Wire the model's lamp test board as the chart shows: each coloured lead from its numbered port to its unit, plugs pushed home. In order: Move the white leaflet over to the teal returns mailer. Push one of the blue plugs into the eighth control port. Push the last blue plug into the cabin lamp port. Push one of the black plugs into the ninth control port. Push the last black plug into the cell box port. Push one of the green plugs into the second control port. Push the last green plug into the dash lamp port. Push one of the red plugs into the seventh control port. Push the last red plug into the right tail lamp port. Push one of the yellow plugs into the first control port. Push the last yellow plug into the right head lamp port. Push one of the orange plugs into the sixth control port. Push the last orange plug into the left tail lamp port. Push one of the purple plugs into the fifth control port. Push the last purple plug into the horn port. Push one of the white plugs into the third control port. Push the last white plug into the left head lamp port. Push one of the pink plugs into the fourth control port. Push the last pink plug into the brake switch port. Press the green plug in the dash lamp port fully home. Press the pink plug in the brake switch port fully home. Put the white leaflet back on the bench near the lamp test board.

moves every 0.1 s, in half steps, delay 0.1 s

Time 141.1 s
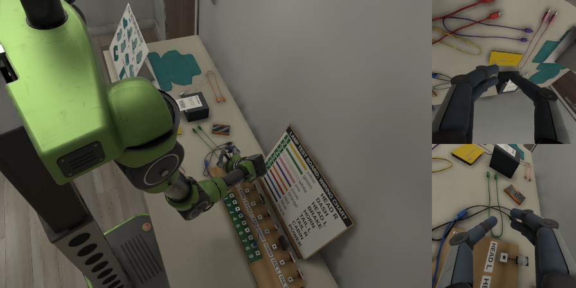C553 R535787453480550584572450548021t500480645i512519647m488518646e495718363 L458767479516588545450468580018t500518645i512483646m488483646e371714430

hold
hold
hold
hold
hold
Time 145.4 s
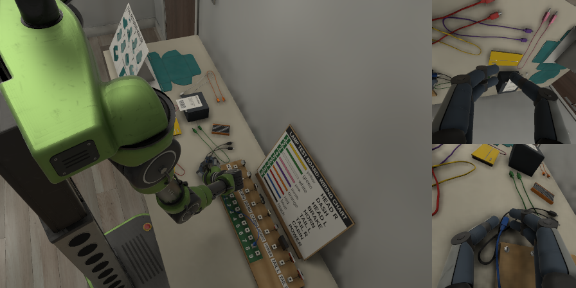C553 R513804451479546586580458543017t500483645i512517646m488517647e490719361 L457767480517588545450468580018t500518645i512483646m488483646e371714430

R502508499
Rt500497501
hold
Rt500496502
Rt500495502
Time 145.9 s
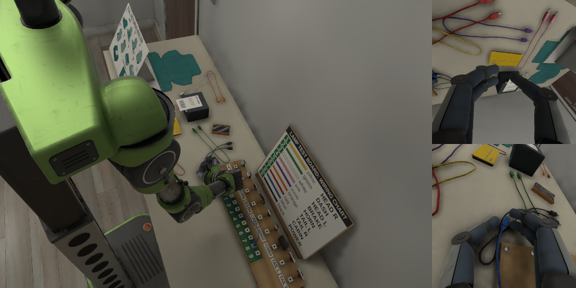C553 R513804451478546586580458543016t500484645i512517646m488517647e490719362 L457767480517588545450468580018t500518645i512483646m488483646e371714430

Rt500498501m500491500
Rt500508500m500481492
Rt500518495
Rm500486492
Rm500481490
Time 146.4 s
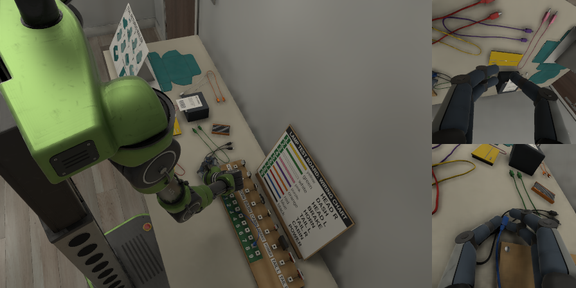C553 R513805451478547586580458543006t500490645i512517646m488510645e491719362 L457767480517588545450468580018t500518645i512483646m488483646e371714430

Rt500512496
Rt500512496
Rt500513496
hold
hold
hold
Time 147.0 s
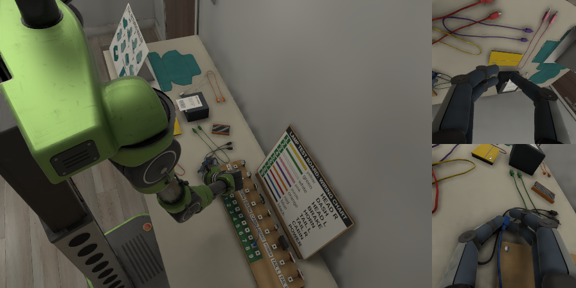C553 R513805451479547586580458543005t500492646i512517646m488511645e490719362 L457767480517588545450468580018t500518645i512483646m488483646e371714430

R500486500
R502468495
R511438474
R521418451499498498500
R527426438496490489500
R530448434491482478500
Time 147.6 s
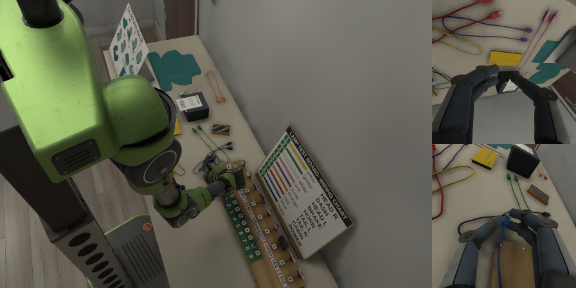C553 R515798448479547585580458543005t500492646i512517646m488511645e486720356 L457767480517588545450468580018t500518645i512483646m488483646e371714430

R532470438486476471500
R532480440482472466500
R533486442480472465500
R533486442478472466500
R534488439478474466500
